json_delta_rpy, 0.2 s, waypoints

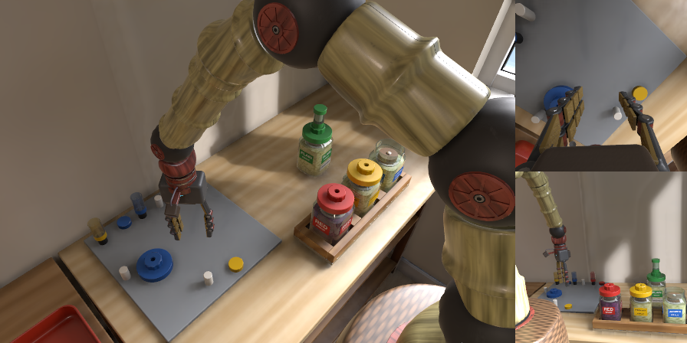R 606 54 121, -1 -1 -100, -76 -65 1, 63. Base. Camera 101 336 854, 51 -51 -70, -71 -70 -1

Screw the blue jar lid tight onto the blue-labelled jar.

{"arm": {"position": {"x": 27.4, "y": 54.3, "z": -18.0}, "rotation": {"roll": 0.6, "pitch": -0.3, "yaw": 25.0}}}
